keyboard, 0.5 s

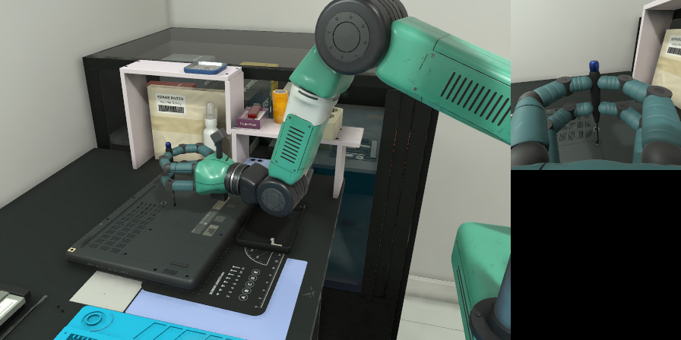R -175 373 805, -88 0 47, 47 0 88, 5, tips 19 -11 130, 18 10 130, -18 10 130, -18 -11 130. Camera 1280, 0 44 90, 100 0 0

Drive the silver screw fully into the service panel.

> d1 w2 e19 x5 index 1 0 -1 middle 1 -1 -1 ring 0 -1 1
